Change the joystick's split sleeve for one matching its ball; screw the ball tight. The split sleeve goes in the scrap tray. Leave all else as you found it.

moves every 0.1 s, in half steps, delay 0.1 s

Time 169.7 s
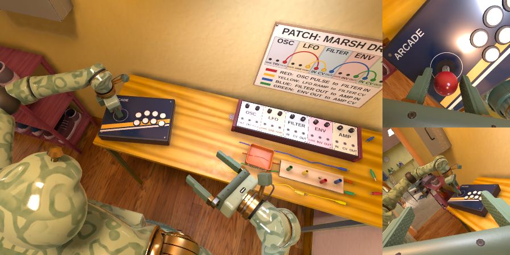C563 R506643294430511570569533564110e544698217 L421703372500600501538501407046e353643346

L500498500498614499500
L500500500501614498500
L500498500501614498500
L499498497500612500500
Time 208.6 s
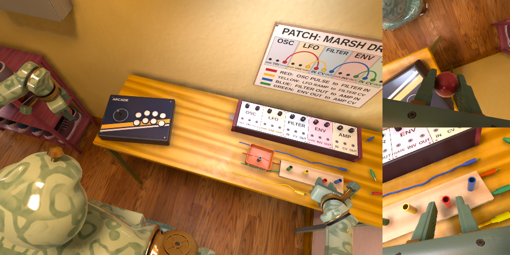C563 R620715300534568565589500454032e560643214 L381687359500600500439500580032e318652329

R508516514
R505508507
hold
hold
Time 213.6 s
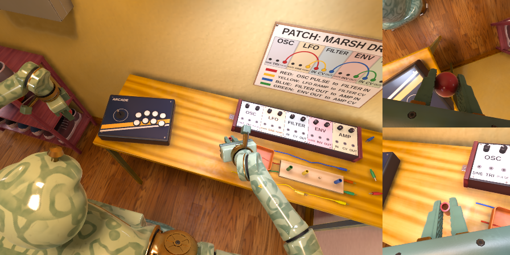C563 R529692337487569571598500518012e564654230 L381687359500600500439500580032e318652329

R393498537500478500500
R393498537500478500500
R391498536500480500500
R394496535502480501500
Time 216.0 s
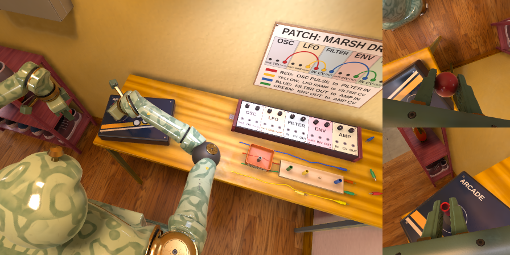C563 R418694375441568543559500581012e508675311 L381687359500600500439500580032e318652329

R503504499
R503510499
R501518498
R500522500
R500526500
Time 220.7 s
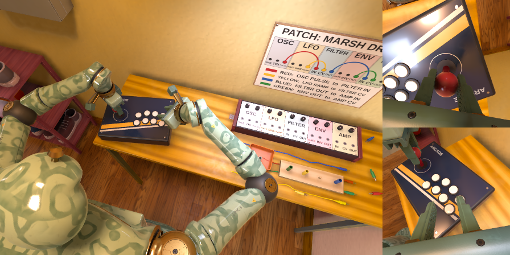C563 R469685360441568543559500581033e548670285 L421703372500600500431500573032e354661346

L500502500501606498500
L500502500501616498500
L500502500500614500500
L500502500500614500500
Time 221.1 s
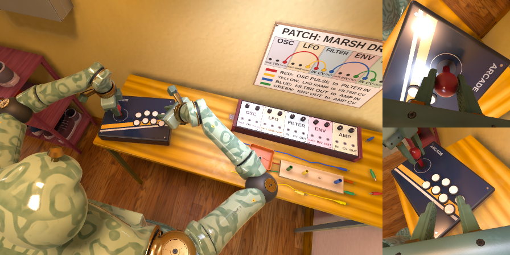C563 R469685360441568543559500581033e548670285 L421703372500600500494500600032e353657346

L500502500500616500500
L501502498500616500500
L501502498498616499500
L501502498498616499500
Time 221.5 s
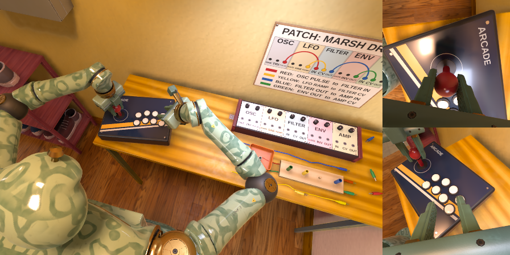C563 R469685360441568543559500581033e548670285 L421703372500600500576500565032e353650347

L501502498501616498500
L501502498501616498500
L501502498500616500500
R500498500 L501502498499616497500
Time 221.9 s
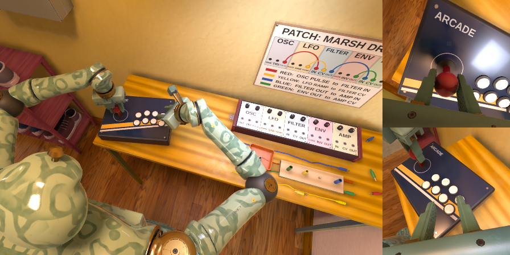C563 R469685361441568543559500581033e548670285 L421703373499600500600501498032e353647346

L501502498499616497500
L501502498501614498500
L501502498499616497500
L501502498498616499500
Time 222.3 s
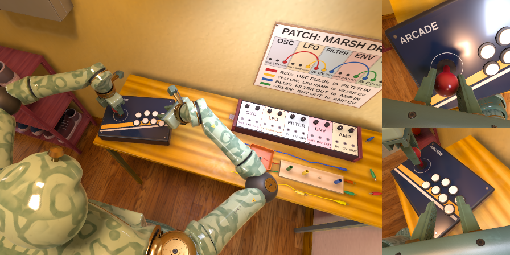C563 R469685361441568543559500581033e548670285 L421703373500600501559501419032e353642346

L501502498498616499500
L501502498499614497500
L501502498498616499500
L501502498498616499500
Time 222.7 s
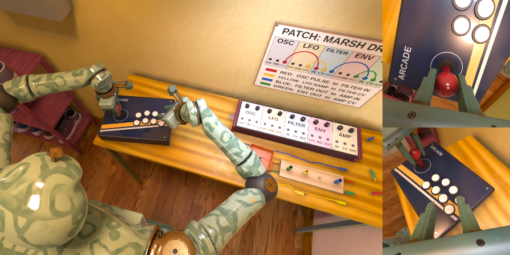C563 R469685361441568543559500581033e548670285 L421703372500600501490501400032e353640346

L501502498500616500500
L503502499500616500500
L503502499498616499500
L503502499499616497500
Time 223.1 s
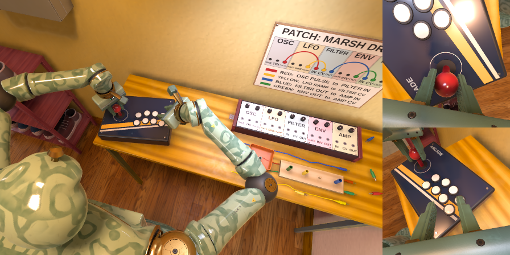C563 R469685361441568543559500581033e548670285 L421703372500600500420500440032e354637346

L503502499501614498500
L503502499501614498500
L503502499501592498500
L503502499501546498500
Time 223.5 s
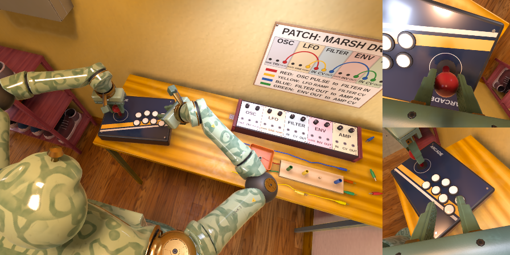C563 R469685361441568543559500581033e548670285 L421703372500600500402500518032e354635345

hold
hold
L503502499500492500514
L503502499500478500500
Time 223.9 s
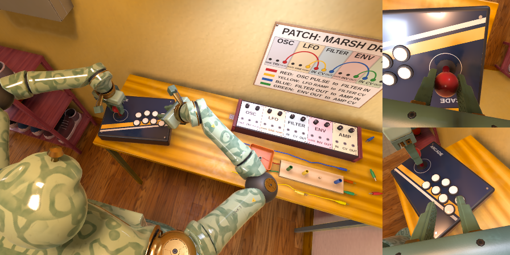C563 R469685361441568543559500581033e548670285 L421703372500600500407500538032e354634345

L502500501501444498500
L498498499501410498500
L498498499500390500500
L501498498499386502500
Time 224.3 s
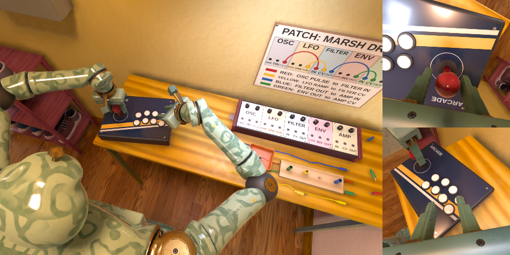C563 R469685361441568543559500581033e548670285 L421704372500600500400500491046e354636345

L501498498500388500500
L498498499500386500500
L498498499500386500500
L498500499500386500500
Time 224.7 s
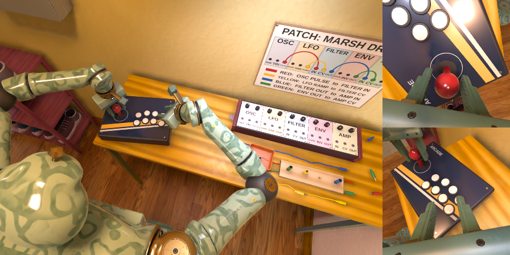C563 R470685361441568543559500581033e548670285 L421703372500600500430500428046e354637346

L500500500500388500500
L498500499499388502500e495522501
L498498499499386502500
L498500499499386502500
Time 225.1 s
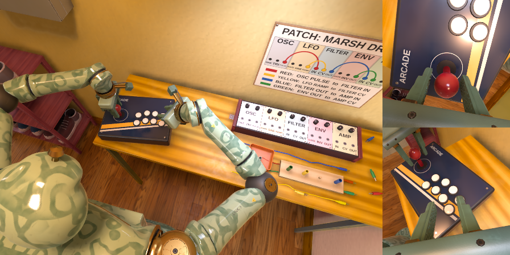C563 R470685361441568543559500581033e548670285 L421703373500600500515500401046e353642346

L500498500502388501500
L501500498502386501500
L501498498502386501500
L499500497499388502500
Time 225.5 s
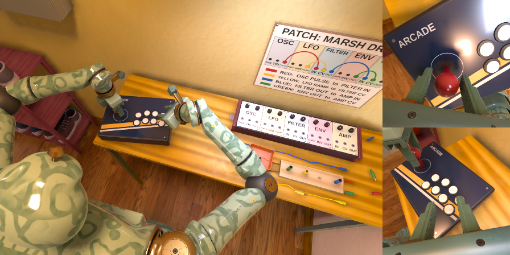C563 R470685361441568543559500581033e548670285 L421703373500600500582500443046e352645346

L498498499499388502500
L498500499500386500500
L498500499500386500500
L499500497499386502500
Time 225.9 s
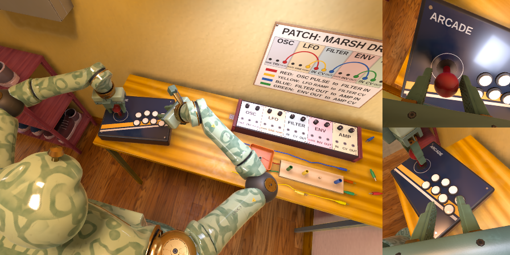C563 R470685361441568543559500581033e548670285 L421703373500600500600500510046e352648346

L500498500501388503500
L501498498501386503500
L499498497500388500500
L498500499500388500500
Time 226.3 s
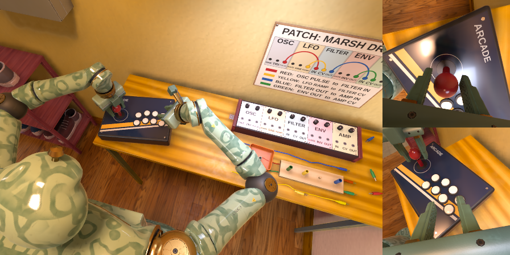C563 R470685361441568543559500581033e548670285 L421703372500600500552500586046e352653347

L498500499502388501500
L501500498499386502500
L501500498499386502500
L498498499500394500500e505530499
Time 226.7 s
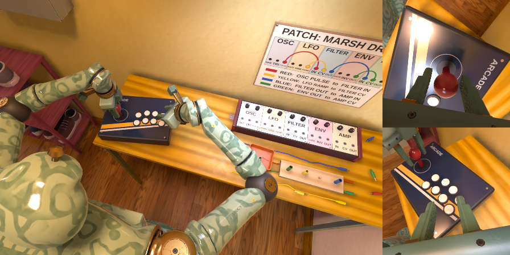C563 R470685361441568543559500581033e548670285 L421703372500600500484500599046e353657346

L498498499500432500500
L498500499500474500500
hold
hold
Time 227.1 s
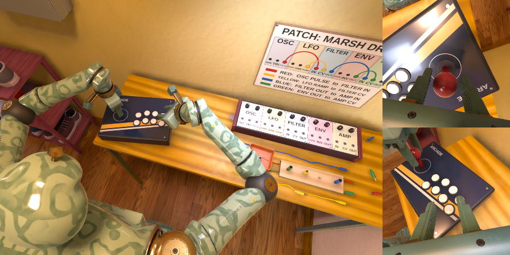C563 R469685361441568543559500581033e548670285 L421703373500600500438501578046e353661346

L501498498500508500460
L502498497500522500460
L502500497500558500465
L501500498500592500500
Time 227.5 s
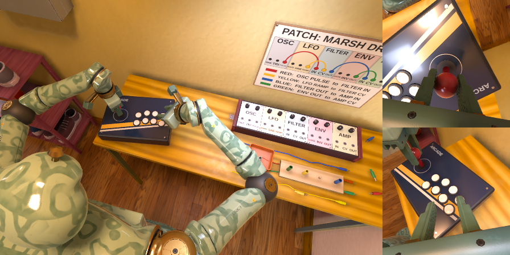C563 R469685361441568543559500581033e548670285 L421703372500600500443500582032e353660346

L501500498500610500500
L501500498501614498500
L501500498499614497500
L501500498499614497500
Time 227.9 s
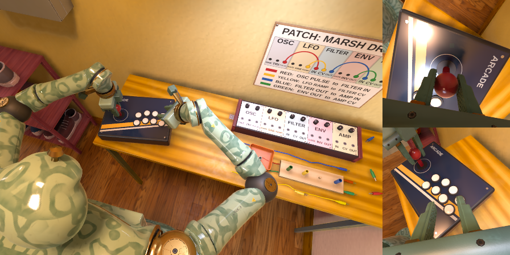C563 R469685361441568543559500581033e548670285 L421703372500600500512500599032e353655346

L501500498501616498500
L501500498500616500500
L501500498500616500500
L502500497501614498500
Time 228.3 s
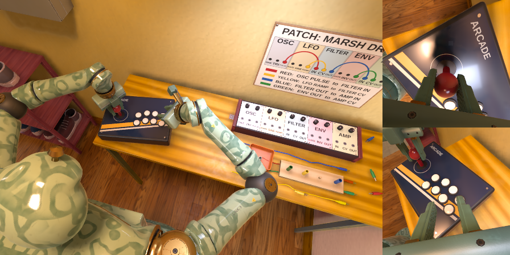C563 R469685361441568543559500581033e548670285 L421703373499600500586501551032e353649347

L502500497499614497500
L502500497499614497500
L502500497499614497500
L502500497499614497500
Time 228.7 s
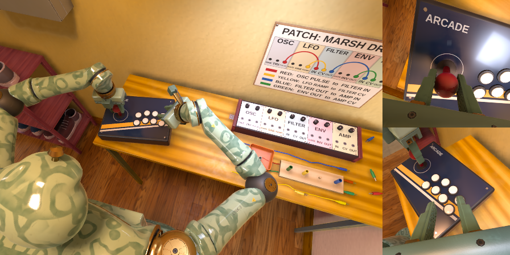C563 R470685361441568543559500581033e548670285 L421703373499600500596501472032e353645346

L502500497499614497500
L502500497499614497500
L502500497499614497500
L502500497498614496500
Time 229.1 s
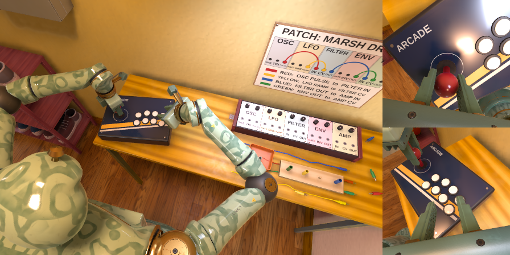C563 R469685361441568543559500581033e548670285 L421703373499600501545501411032e353641346

L502500497498614496500
L502500497498614499500
L502500497498616499500
L502500497498614499500
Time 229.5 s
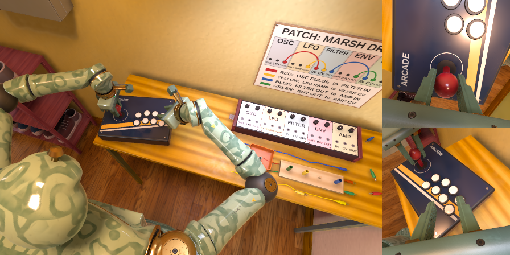C563 R469685361441568543559500581033e548670285 L421703372500600501475501403032e353639346

L502500497498614499500
L502500497498614499500
L501500498498616499500
L501500498498614499500
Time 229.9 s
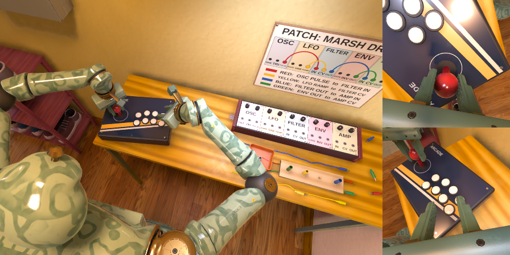C563 R469685361441568543559500581033e548670285 L421703372500600501412501452032e354636345

L501500498500614500500
L501500498500606500500
L503500499500570500500
hold
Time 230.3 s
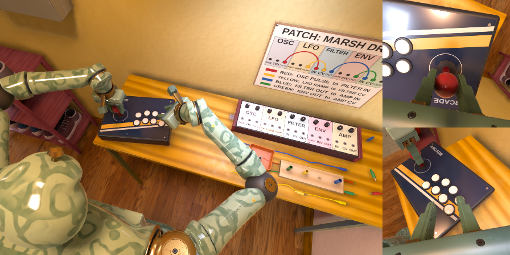C563 R469685361441568543559500581033e548670285 L421704372500600500404500529032e354634345

hold
L504500498500500500500
L504500498500498500514
L504500498500492500500
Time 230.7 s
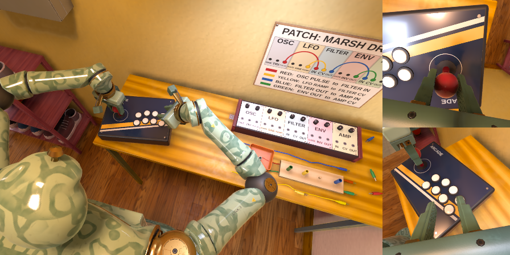C563 R469685361441568543559500581033e548670285 L421704372500600500409500541034e354634345

L503500499500478500500
L500498500500442500500
L498498499500408500500
L498498499500390500500
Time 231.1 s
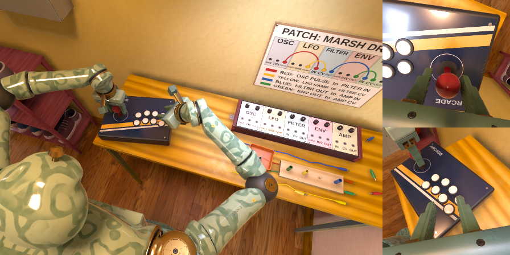C563 R470685361441568543559500581033e548670285 L421704372500600500401500514046e355635345

L498498499500386500500
L500498500500386500500
L500500500499386502500
L500500500499384502500
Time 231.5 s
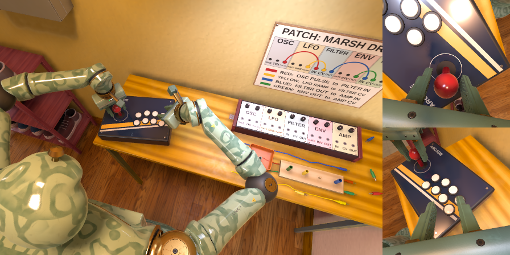C563 R470685361441568543559500581033e548670285 L421703372500600500422500438046e354637345

L499500497500386500500
L498498499502386501500
L498498499499386502500
L500498500500386500500
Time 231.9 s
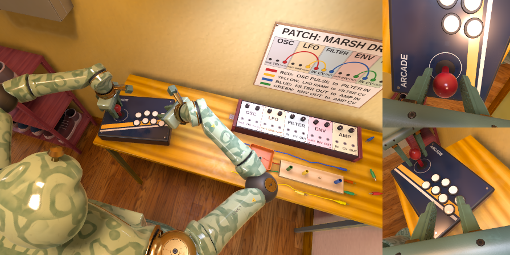C563 R469685361441568543559500581033e548670285 L421704372500600500492500400046e353639346

L499500497500386500500e496522502
L498500499501386503500
L500500500499386502500
L501498498500386500500
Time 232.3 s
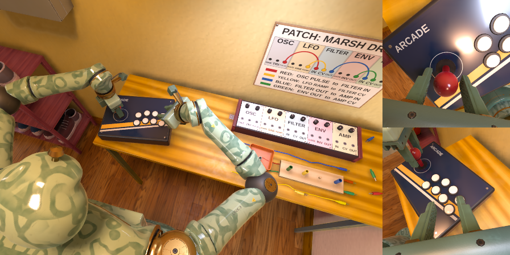C563 R469685361441568543559500581033e548670285 L421704372500600500567500426046e352643346

L499498497502386501500
L498498499501386503500
L500500500499386502500
L501500498500388500500
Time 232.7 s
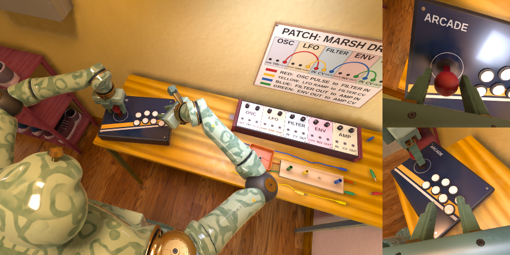C563 R469685361441568543559500581033e548670285 L421703372500600500600500499046e352646346

L499500497500388500500
L498500499499386502500
L500498500499386502500
L501498498501388503500
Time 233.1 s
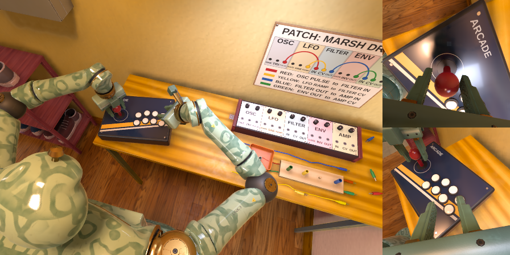C563 R469685361441568543559500581033e548670285 L421703372500600500569500573046e352650347

L499498497502388501500
L498500499500386500500e501532498
L498500499500384500500
L501500498499388502500
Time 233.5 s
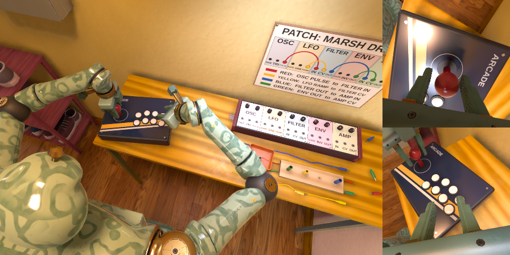C563 R470685361441568543559500581033e548670285 L421703372500600500494500600046e353655346

L501500498499394502500
L500498500500432500500
L498498499500474500500
L498498499
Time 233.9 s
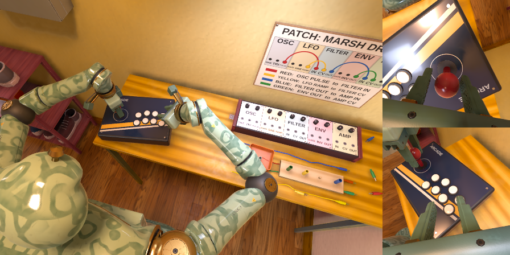C563 R470685361441568543559500581033e548670285 L421703372500600499438501579046e354660346

hold
L500500500502502501460
L500500500502508501460
L500498500500522500463
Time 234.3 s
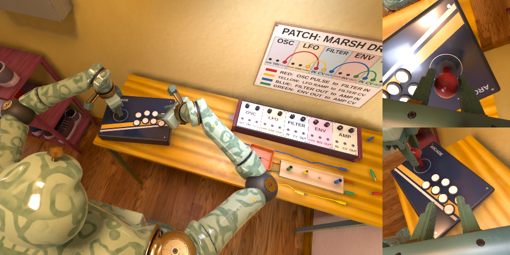C563 R469685361441568543559500581033e548670285 L421703372500600500438500579033e353660346

L499498497500556500500
L499498497500592500500
L501498498498612499500
L501498498499614497500
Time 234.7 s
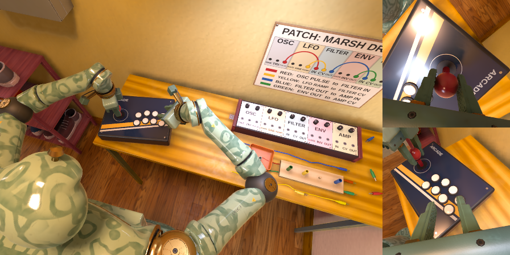C563 R469685361441568543559500581033e548670285 L421703372500600500481500598032e353657346

L501498498499614497500
L501498498498614499500
L501498498500614500500
L501498498500614500500
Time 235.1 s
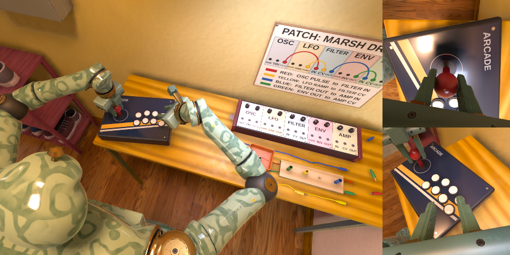C563 R469685361441568543559500581033e548670285 L421704373500600500559500581032e352652347

L501498498498616499500
L501498498498616499500
L501498498501614498500
L501498498501614498500
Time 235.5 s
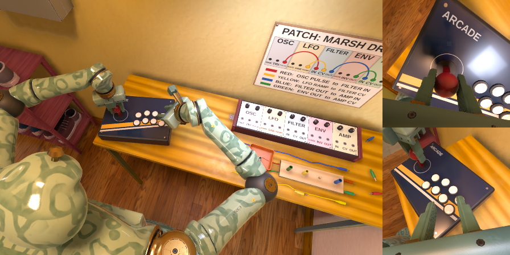C563 R469685361441568543559500581033e548670285 L421704373500600500600500501032e353647346

L501498498501614498500
L501498498499614497500
L501498498499614497500
L501498498499616497500
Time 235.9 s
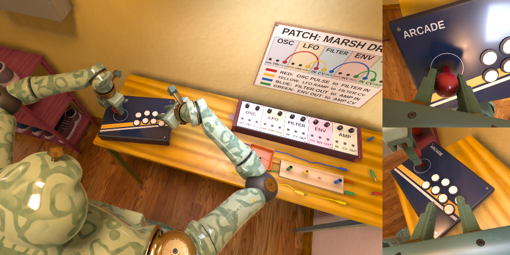C563 R470685361441568543559500581033e548670285 L421704373499600501569501428032e353643346

L502498497499614497500
L502498497499616497500
L502498497499614497500
L502498497498614499500
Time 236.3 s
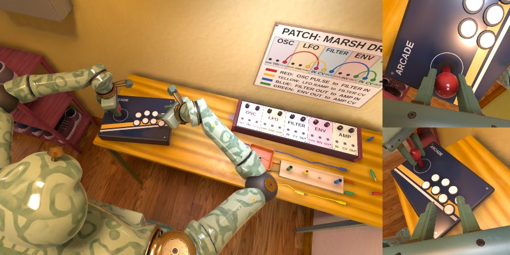C563 R469685361441568543559500581033e548670285 L421704372500600501494501400032e353640346

L501498498498614499500
L501498498498614499500
L501498498498616499500
L501498498498614499500
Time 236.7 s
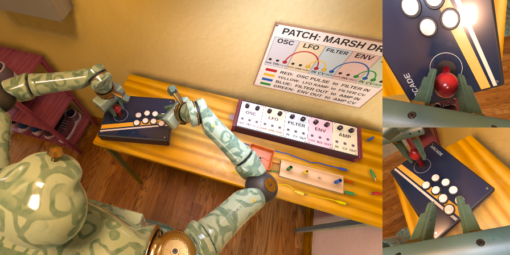C563 R469685361441568543559500581033e548670285 L421704372500600501430501429032e353638346

L501498498498614499500
L501498498500614500500
L501498498500614500500
L501498498500606500500
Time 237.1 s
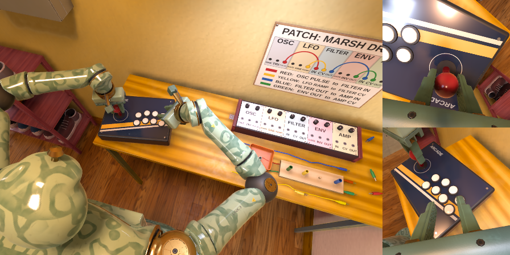C563 R469685361441568543559500581033e548670285 L421704372500600500401500513032e354635345

L503498499500570500500
L503498499500528500500
hold
hold
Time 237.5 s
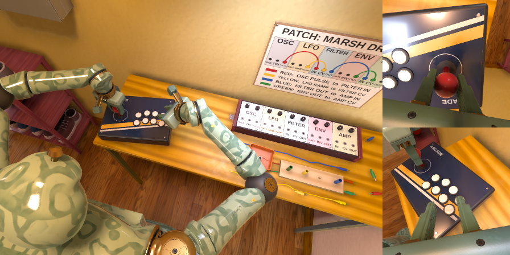C563 R469685361441568543559500581033e548670285 L421704372500600500410500543032e355634345

L503498499500492500514
L503498499500478500500
L501498498500442500500
L498498499500408500500
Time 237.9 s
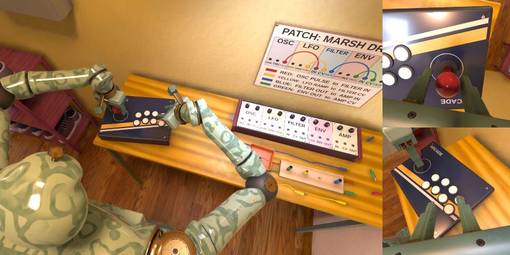C563 R470685361441568543559500581033e548670285 L421704372500600500405500533046e355634345

L498500499500390500500
L498500499500386500500
L500498500499386502500
L499498497499384502500
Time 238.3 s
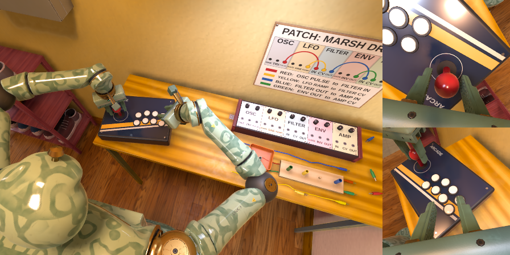C563 R470685361441568543559500581033e548670285 L421704372500600500410500456046e354636345

L499500497500386500500
L498500499500386500500
L500498500500386500500
L500498500499386502500
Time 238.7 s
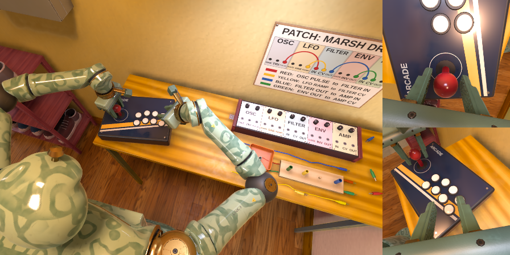C563 R469685361441568543559500581033e548670285 L421704372501600500481500402046e353639346

L498500499501386503500
L498500499501386503500e495524501
L499500497500386500500
L500500500500386500500
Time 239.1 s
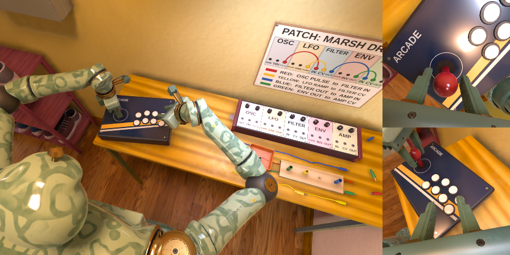C563 R470685361441568543559500581033e548670285 L421704372500600500550500413046e353642346

L500498500502386501500
L501498498499386502500
L499498497499386502500
L498500499499384502500
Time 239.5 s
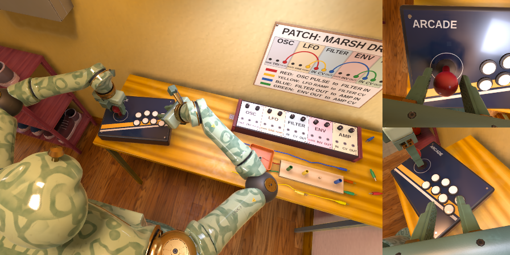C563 R470685361441568543559500581033e548670285 L421703372500600500597500478046e352646346

L498500499502386501500
L501500498502386501500
L501500498499386502500
L500500500499386502500
